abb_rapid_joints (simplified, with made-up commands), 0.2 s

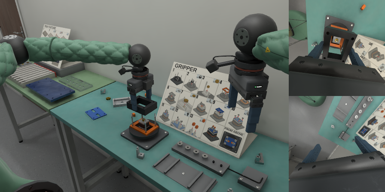R joints 112 71 -92 127 -73 100 -63, 571 -353 1153, 0 1 -100, 87 50 0, 110. L joints 99 33 -97 106 96 -86 -31, 736 43 1013, 0 0 -100, 97 -23 0, 77. Torso joints 638. Camera 6 -389 1487, 77 44 -46, 47 -88 -5
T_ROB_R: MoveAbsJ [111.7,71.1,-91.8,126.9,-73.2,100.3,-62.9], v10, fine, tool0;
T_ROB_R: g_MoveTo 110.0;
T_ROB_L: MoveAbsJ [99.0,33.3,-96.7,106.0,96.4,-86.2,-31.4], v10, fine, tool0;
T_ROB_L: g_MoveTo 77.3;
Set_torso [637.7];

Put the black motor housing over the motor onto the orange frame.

T_ROB_L: MoveAbsJ [98.2,32.7,-96.8,105.9,95.7,-85.8,-32.1], v60, fine, tool0;
T_ROB_L: g_MoveTo 67.4;
